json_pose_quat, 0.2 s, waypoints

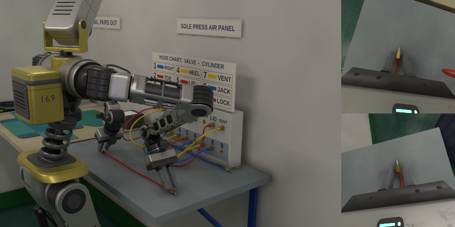R 280 -262 28, -2 -59 -81, -100 4 0, 24. L 295 231 28, 1 59 -81, 100 -3 -1, 24. Base. Camera -528 -1244 617, 61 75 -25, 77 -63 1
{"right": {"position": [0.280, -0.262, 0.028], "rotation": [0.223, 0.660, -0.685, 0.216], "gripper": 0.024}, "left": {"position": [0.295, 0.231, 0.028], "rotation": [0.218, -0.683, -0.661, -0.220], "gripper": 0.024}, "base": [0.000, 0.000, 0.000]}

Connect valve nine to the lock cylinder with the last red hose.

{"right": {"position": [0.280, -0.265, 0.015], "rotation": [0.223, 0.660, -0.684, 0.215]}, "left": {"position": [0.295, 0.235, 0.015], "rotation": [0.217, -0.683, -0.662, -0.219]}}
